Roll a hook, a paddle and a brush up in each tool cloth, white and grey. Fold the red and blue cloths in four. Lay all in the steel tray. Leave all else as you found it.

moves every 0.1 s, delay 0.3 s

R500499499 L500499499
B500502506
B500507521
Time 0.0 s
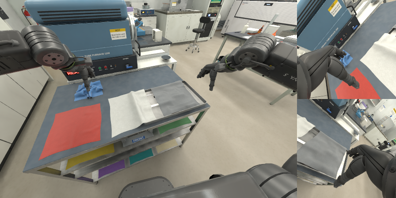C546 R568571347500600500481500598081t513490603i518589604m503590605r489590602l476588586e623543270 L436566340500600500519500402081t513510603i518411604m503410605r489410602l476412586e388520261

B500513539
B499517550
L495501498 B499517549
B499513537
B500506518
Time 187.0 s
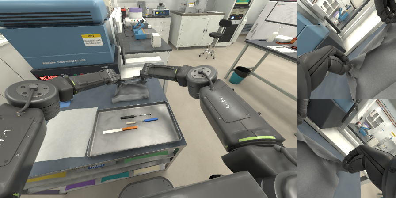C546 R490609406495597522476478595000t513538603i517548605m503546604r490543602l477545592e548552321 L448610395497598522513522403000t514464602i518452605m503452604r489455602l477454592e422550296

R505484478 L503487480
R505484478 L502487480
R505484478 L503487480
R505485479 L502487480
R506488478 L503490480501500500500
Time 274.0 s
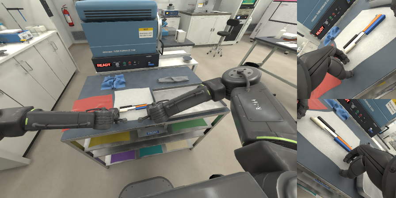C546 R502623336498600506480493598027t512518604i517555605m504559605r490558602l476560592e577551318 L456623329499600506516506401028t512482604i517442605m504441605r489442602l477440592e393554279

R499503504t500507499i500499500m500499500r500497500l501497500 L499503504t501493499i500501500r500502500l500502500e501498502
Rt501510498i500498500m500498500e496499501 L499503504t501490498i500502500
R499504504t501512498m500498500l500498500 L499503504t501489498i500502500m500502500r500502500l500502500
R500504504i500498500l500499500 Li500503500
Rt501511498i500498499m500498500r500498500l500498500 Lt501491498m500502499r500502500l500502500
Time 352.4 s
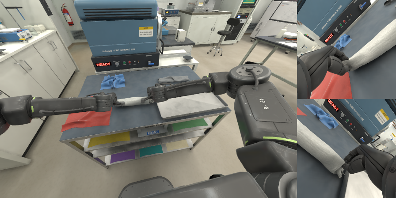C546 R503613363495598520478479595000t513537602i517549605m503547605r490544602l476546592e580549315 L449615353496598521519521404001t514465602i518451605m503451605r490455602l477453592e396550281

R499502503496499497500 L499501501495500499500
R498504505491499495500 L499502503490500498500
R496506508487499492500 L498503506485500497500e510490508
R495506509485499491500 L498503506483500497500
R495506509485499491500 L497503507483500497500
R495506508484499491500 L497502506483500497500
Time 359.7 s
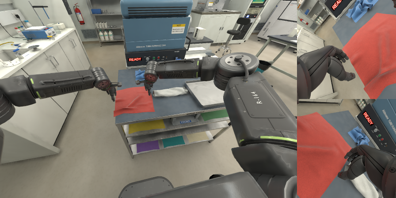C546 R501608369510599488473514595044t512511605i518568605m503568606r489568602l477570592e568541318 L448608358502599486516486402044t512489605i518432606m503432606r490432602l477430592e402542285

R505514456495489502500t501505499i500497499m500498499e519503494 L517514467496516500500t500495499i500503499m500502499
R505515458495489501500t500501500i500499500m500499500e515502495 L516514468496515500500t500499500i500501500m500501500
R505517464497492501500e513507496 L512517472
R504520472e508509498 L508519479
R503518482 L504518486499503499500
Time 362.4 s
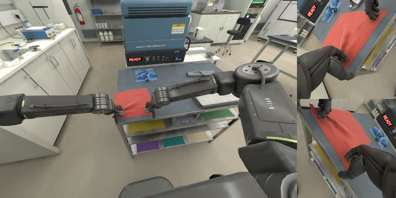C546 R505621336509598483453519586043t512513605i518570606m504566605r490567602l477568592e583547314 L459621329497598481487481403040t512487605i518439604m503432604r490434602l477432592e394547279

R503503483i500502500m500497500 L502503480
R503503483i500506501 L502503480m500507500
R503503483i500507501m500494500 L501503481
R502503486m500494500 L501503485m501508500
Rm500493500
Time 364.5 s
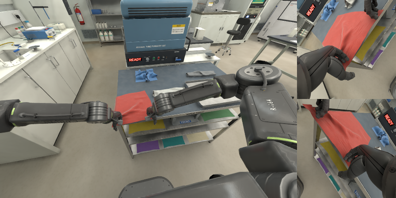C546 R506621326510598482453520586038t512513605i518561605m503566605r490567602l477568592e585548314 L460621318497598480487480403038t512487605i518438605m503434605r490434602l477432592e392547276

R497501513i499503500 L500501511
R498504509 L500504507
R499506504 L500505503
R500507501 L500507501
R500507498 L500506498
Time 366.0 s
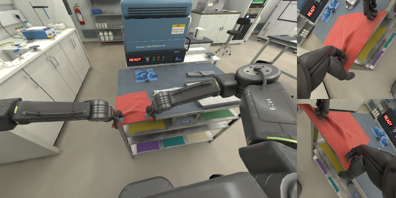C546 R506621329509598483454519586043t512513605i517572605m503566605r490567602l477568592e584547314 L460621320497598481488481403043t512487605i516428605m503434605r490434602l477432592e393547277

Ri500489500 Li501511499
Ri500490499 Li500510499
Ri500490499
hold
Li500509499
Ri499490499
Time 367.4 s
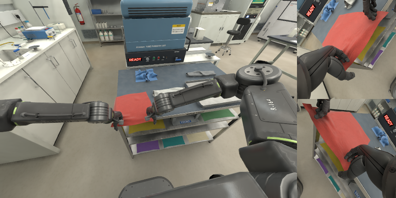C546 R506621327509598483453519586041t512513605i518567606m503566605r490567602l477568592e585547314 L460621318497598480487480403037t512487605i518442604m503433605r490434602l477432592e393547277

R502497499508499504500t500499500i500502500 L499497497509501499500
R503499498512498507500i501509501m500502500l500502500 L498499497514502498500t500502500i500498500m500499500r500498500l500498500
R503502496515497508500i501510501r500501500 L498502495517503497500
R503504495517497510500t500498500e517516492 L498504495519503497500i500498500m500498500r500498500
R503504496517497510500 L499504495520503497500
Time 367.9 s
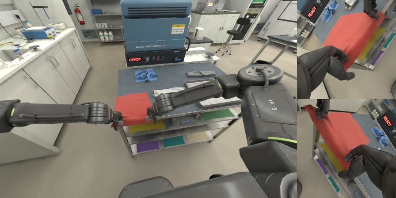C546 R506621327508598484453518586036t512513605i517557604m503566605r490567602l477569592e586548313 L460621318497598482487482402041t512487605i518434605m503434605r490434602l477432592e391547276

R503504496517497511500i500502500m500501500r500501500 L499505495520503497500t500501500m500499500
R503505496517497510500 L499505495520503496500
R502505497517497511500 L499505495520504496500e490522483
R502505497517497511500 L499505496520504496500
R502505498518496512500 L499505497520504496500
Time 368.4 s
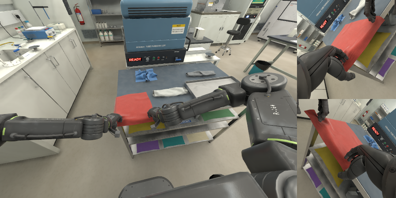C546 R507622326498600504449495586044t512511605i518567605m503568605r489568602l477570592e592553310 L460622318500600505483505401044t512489605i518432605m503432605r489431602l477430592e387554271

R502506498518496512500 L499506498521503495500
R502506498518497512500e512526485 L499506498521503495500
R501506498518497512500e509524487 L499506498521503495500
R501506499518498512500e507523488 L499506498521502495500
R501506499518498513500e506523488 L500506499521502495500
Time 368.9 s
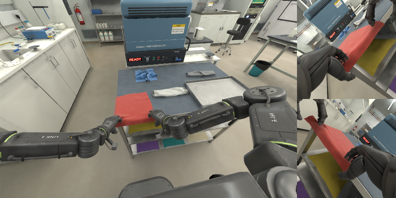C546 R507624327481594528448467579046t512510605i518569605m503568605r489569602l477570592e598563305 L459624318507594533480533408045t512490605i518432605m503432605r489431602l477430592e383562264

R501506499517498512500 L500506499520502495500
R500504499512498509500 L500504499515502496500
R500502499 L500502499509501498500
hold
R500500499
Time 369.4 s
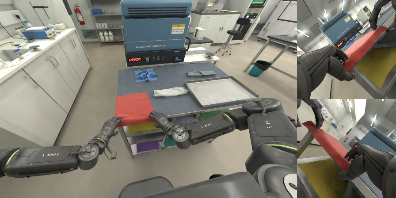C546 R507626327466581547453442567046t512510605i518569605m503568605r489569602l477570592e601572300 L459626318514582556480558421045t512490605i518432605m503432605r489431602l477430592e382572258

R500500499501500500500
hold
hold
R498500502t500498499i500502500m500502500r500502500l500503500 L501500503t500502500i500498500m500498500r500498500l500498500
R497501506t500497499i500503500m500503500r500503500 L501501506t500503500i500497500m500497500r500497500l500497500
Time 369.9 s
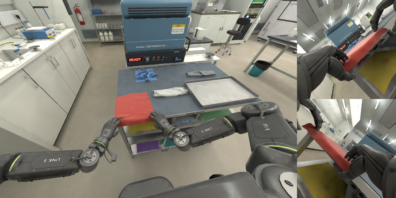C546 R507626327462577552455436562046t512510605i518569605m503568605r489569602l477570592e601574299 L459626318516577562481564426045t512490605i518432605m503432605r489431602l477430592e382575256

R495501509t500496500i500504500m500504500r500504500l500504499 L502502509t500504500i500496500m500496500r500496500l501498500
R495501510 L502502511l500498500
R495501509l500501500 L501501511
R495501509 L501500510
R495500508 L501500509
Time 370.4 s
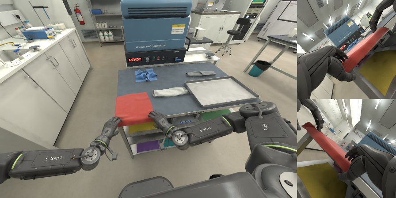C546 R506627329462577552455436562052t512507604i518572605m503572605r489572602l477574592e601575299 L459627320516577562481564426052t512493605i518428605m503428605r489428602l477427592e382575257

R495499508 L501499510e503497508
R495499508 L501499510
R495499508t500502500i500498500m500498500r500498500l500498500 L501499509t501498500i500502500m500502500r500502500l500502500
R497499505t501505500i500496500m500499500 Lt501496500i500503500m500501500r500506500l500506500
R499498502t500502500i500497500m500498500l500500499 L500498502t500499500m500502500r500502500l500500499
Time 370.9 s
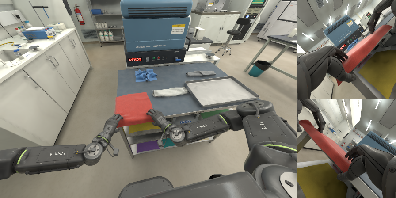C546 R504627333463577552455436562054t512506605i518573605m503573605r489573602l477575592e599575301 L460627324516577562481564426054t512494605i518427605m503428605r489427602l477426592e383575260

R501497499t500502500i500498500r500495500l500495500 L500497499t500498500r500504500l500503499
R501496498t500508499i500496500m500497500r500493500l500494500 L500496497t500491499i500505500m500504500r500504500l500504500
R502496497t500503500i500497500m500496500r500497500l500497500 L499496497t501484498i500509499m500505499r500505500
Rt500504500i500497500m500498500r500496500l500497500 L499496497t501486498i500509499m500506499r500504500l500504500
R502496497t500507500i500496500m500498500r500496500l500496500 L499496497t500503500i500501500m500503500r500501500l500501500
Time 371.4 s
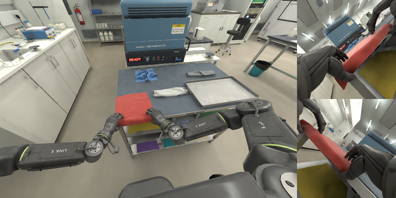C546 R503627334463577552455436562048t513509605i518569605m503571605r489569602l477570592e598575302 L460627326516577562481564426048t513491605i518430605m503430605r489432602l477430591e384574261

Rt500508499i500495500m500498500 L500496497t499504501i500499501r500501500l500501500
R502496497m500497500r500497500l500497500 L500496497t499500501i500499501r500504500l500503500
Rt500506499i500496500m500496500r500496500l500497500 L500497497t500491499i500504500m500501500r500505500l500505500
R501497498i500497500l500497500 Lt500489498i500506499m500502500
Rt499497500i500501500r500502500l500502500 Lt500502500i500499500r500498500l500498500
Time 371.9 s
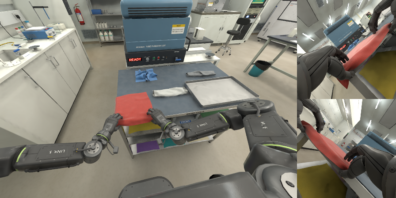C546 R504626334463577552455436562036t513516604i518564605m503567605r489563603l477564592e599574301 L460626325516577562481564426036t513484604i518437605m503435605r489436603l477434592e383574260

Rt499496501 L500499499t499506500
Rt499496501 Lt499507501
Rt500499500 L500499499t500503500i500499500
hold
hold
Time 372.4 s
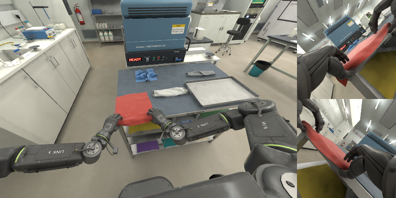C546 R504625333463577552455436562033t513517604i518561605m504563605r489562603l477564592e599574301 L460625325516577562481564426031t513481604i518438605m503437605r489438603l477436592e383573260

hold
R501499498t500502500i500498500m500498500r500498500l500498500e498497502 L500499498t500498500i500502500m500502500r500502500l500502500
Rt500504500m500499500r500495500l500495500 Lt500496500m500501500r500505500l500505500
R501498497t500501500i500499500m500499500r500497500l500498500 L499498497t500498500m500502500r500503500l500502500
R501498497t500504500i500496500m500496500r500496500l500496500 L499498497t500496500i500504500m500505500r500504500l500504500
R501498497 L499498497t500496500i500504500
R501498497i500496500m500496500r500497500l500496500 L500498497t500497500i500502500m501500500r500504500l500504500
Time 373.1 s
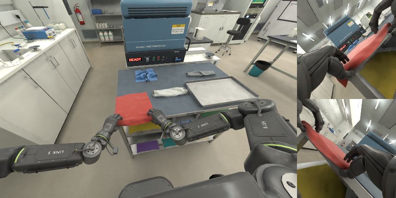C546 R504625333463577552455436562030t513518604i518561605m504562605r489560603l477561592e599573301 L460625325516577562481564426031t513482604i518439605m503438605r489440603l477439592e383573260

R501498497t500503500i500497500m500496500 L500498497t500491498i500504499m500501499r500504500l500504500
R501498497i500499500m500499500r500496500l500496500 L500498496t500497500i500504500m500505500l500504500
R501498497t500501500i500499500m500499500 L499498496t500498500i500504500m500504500
R501498497r500497500 Lt500500501m500504500
Rt500507498i500497499m500498499r500497500l501497500 L500498498t500496500i500502500m499500500r500504500l500503500
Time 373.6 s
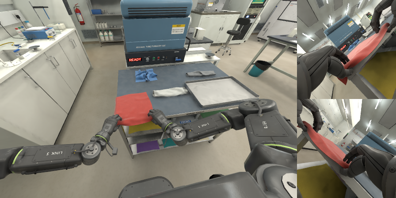C546 R505625332463577552455436562022t513522604i518556605m504557605r489556603l476557592e599573301 L459624324516577562481564426022t513477604i518443605m504442605r489445603l477443592e383573259

Rt501513496i499493498m500496499 Lt501489497i500505498m500502499l500504500
Rt501516495i499492498m500496499 Lt501483494i500509497m500504499r500504500l500504500
Rm500496499l500499500 L500499499t501487495
Rt500504499i500499500m500499500r500499500l500499500 Lt500495499i500502500m500502500r500502500
Rt500498501i501502501m500500501r500498500l500498500 Lt500500501i500500501l500501500
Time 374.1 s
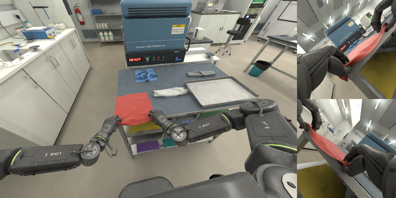C546 R505624332463577552455436562009t513531602i517551604m504553604r489551603l477552592e600573301 L459624323516577562481564426007t513468603i518450604m503447604r489450603l477448592e382573258

Rt499498501r500497500l500498500 Lt500502502i500500501r500502500l500502500
Rt499499501i500501501l500498500 Lt500504502i500500501m500500501r500502500l500503500
Rm500499500 Lr500503500
Rt500501500i500499500l500499500 Lt500503501i500501500m500501501l500502500
Rm500498500r500499500l500499500 Lm500501500l500502500
Rt500502500i500499500l500499500 Lt499504501r500501499
R500499500i500499500
R500498500i500499500r500499500l500499500 L500499499r500501500
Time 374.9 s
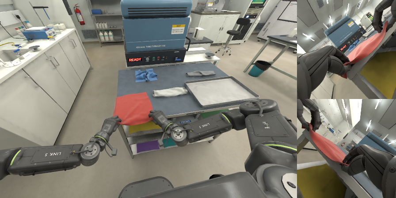C546 R505624332463577552455436562005t514532603i518549604m504551605r490547603l477549592e600573301 L459624323516577562481564426001t513464603i518452605m503450605r489455603l477454592e382573258

Ri500499500m500499500l500499500 L499498500
R500497500t499503499i500499500r500498500l500499500 L499497500t500505502
R500496500i500499500m500499500l500499500 L499496500i500499500
R500496500i500499500m500499500l500499500 L499496500
R500496500i500499500l500499500 L498497499
Rt499504499 L496497499
Rt500504500i500499500m500499500l500499500 L494498499
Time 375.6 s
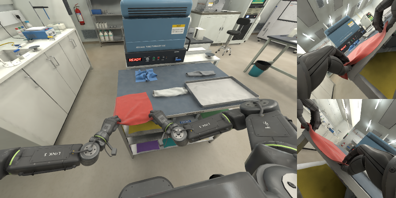C546 R505623332463577552455436562004t514531603i518547604m504549605r489545603l477547592e600572301 L459623323516577562481564426003t514467604i518453605m503451605r490456602l477454592e382572258

Rt500503500r500499500 L493498499
R500499500i500499500l500499500 L493498499
Rt500504499i500498500m500498500r500498499l500498500 L492498499
hold
Rt500505498i500497499r500498500 L496499499
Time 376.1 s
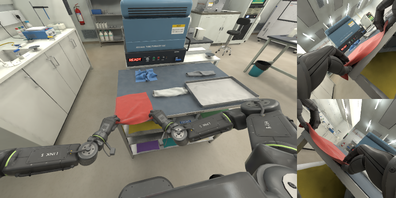C546 R505623332463577552455436562001t513533604i518546605m504548605r490545603l477546592e600572301 L457622323516577562481564426006t513470604i518452605m503451605r490456602l477454592e381572257

Rm500498499l500499500
hold
hold
Lt499501500i500499500r500497500l500497500
Lt500498499r500498500l500498500
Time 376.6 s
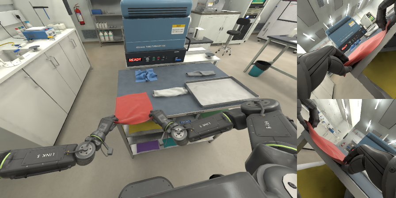C546 R505622332463577552455436562000t514533604i518545605m504546605r489542602l477544592e600572301 L455622323516577562481564426006t513470604i518452605m503451605r490456602l477454592e380571255

Lt500493498i500502499m500501499r500500499l499500500
Lt501489497i499505499m500502499r500501500l500501500
Lt501490497i499505499
Lm500502500
Li500505498r500501500l500501500
Lt501493497
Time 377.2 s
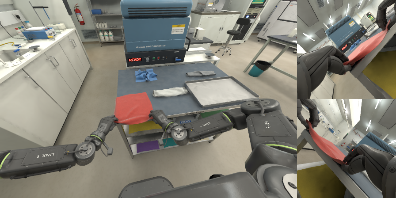C546 R505622332463577552455436562000t514533604i518545605m504545604r489542602l477543592e600572301 L455622323516577562481564426000t513465603i518452604m503451604r489455602l477453592e380571255

Lm500502499
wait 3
R499493502498501499500 L500493501498499500500e500493504
R499487504497502498500 L499487503496498501500
R498481505496503497500t500506498 L499482504495497501500
R499479505495503497500i500497499 L499480505494497502500
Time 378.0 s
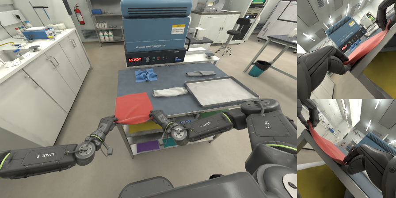C546 R505622332463577552455436562000t514533604i518545605m504545604r489542602l477543592e600572301 L455622323516577562481564426000t513464603i518452605m503453604r490456602l477454592e380571255

R498478505495503496500t500503500i500498500m500500501 L500479505494497501500
R499478507494503496500 L500478506494497502500
R498475510494504496500e495477509 L500476509493496501500
R499473514494505496500t500504499i499497499m500499499r500499500l500499500 L500474513493495501500
R499471516494506496500m500498499r500498500l500498500 L500472516493495501500e505476515
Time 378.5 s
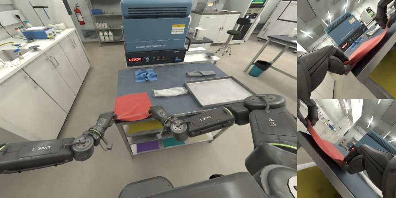C546 R505617334467580549455441567000t514534604i518546605m504546605r489542602l477543592e600568302 L455616325513581558482559421000t513464603i518452605m503453604r490456602l477454592e379566256

R499471517494506496500 L500470518493494501500e506473517
R499470518494506497500 L500470518493494501500
R499470518494506497500 L500469518493494502500
R499469518494506497500e493472506 L500469518493494502500e506482511
R499471517494505496500 L500471517493495501500e509475513
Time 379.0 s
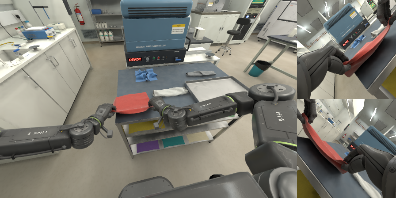C546 R504606339475586544457449575000t513534604i517546605m503545605r489540602l476542592e598559305 L454606330508586550487551415000t513463603i518452605m503453604r490456602l477454592e380558260

R499478512496504497500 L500478513495496501500e508479511
R500486507
hold
hold
hold
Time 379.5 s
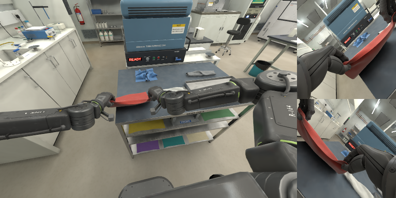C546 R504596345481590539460457581000t513534604i517546605m503545605r489540602l477541592e596549307 L454596336504590543492543410000t513463603i518452605m503453604r490456602l477454592e383549265

R500499499500500500500
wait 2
R499490506497502499500 L499489506497498500500
R498480514494503498500 L498479514494497500500
R498471521491505497500 L498470521491495500500
R497467524490505496500 L498467523490495500500
R497466524490506496500 L498466524489494500500e515470512
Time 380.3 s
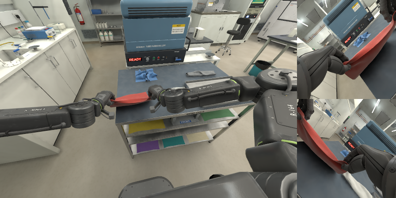C546 R504595347482591538461458582000t513534604i517546605m503545605r489540602l477541592e595547307 L454595337503591542493542409000t513463603i518452605m503453604r490456602l477454592e384547266

R497465524490506496500 L498466524489494500500e516471512
R497465524491506496500 L498465525489494500500e518472513
R497465524491505496500 L498465524490494500500e519475513
R497467523491505497500 L498467523491495500500e518478512
R498470521492505497500 L498471521491495500500
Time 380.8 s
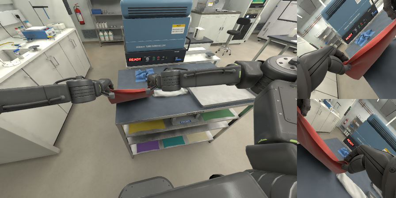C546 R503584355489596527465470589000t513534604i517546605m503545605r489540602l477541592e591538309 L453584346500595530499530405000t513463603i518452605m503453604r490456602l477454592e389537270

R498472519492505498500 L498472519492495499500
R498474519493505498500 L498473519492495499500
R498474518493505498500 L498474518492495499500
R498474518493505498500 L498475518492495499500
R498474518492505498500e476486504 L498475518492495499500
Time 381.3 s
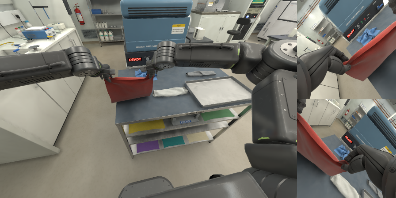C546 R503572364495599516471483594000t513534604i517546605m503545605r489540602l477541592e584530310 L452572354499599517506517402000t513463603i518452605m503453604r490456602l477454592e395528275

R498476517493505498500e475483503 L498475517493495500500
R498482512495504498500e481486501 L499481512
R499488507e487491501
L500495502499499500500
R500497500500500500500
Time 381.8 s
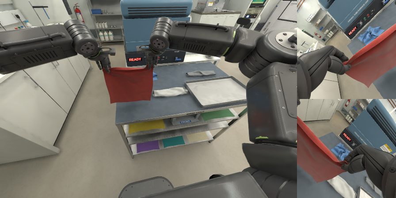C546 R502564370498600507476493597000t513534604i517546605m503545605r489540602l477541592e577525311 L451564360499600507512507401000t513463603i518452605m503453604r490456602l477454592e402524279

hold
hold
hold
hold
hold
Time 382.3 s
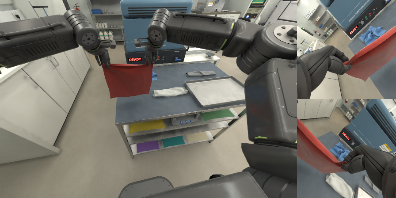C546 R502560373499600504478496598000t513534604i517546605m503545605r489540602l477541592e574523311 L451560363499600503515504401000t513463603i518452605m503453604r490456602l477454592e405523281

hold
hold
hold
hold
hold
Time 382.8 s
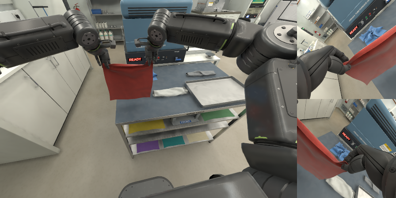C546 R502560373499600504478496598000t513534604i517546605m503545605r489540602l477541592e574523311 L451560363499600503515504401000t513463603i518452605m503453604r490456602l477454592e405523281

hold
hold
hold
hold
hold
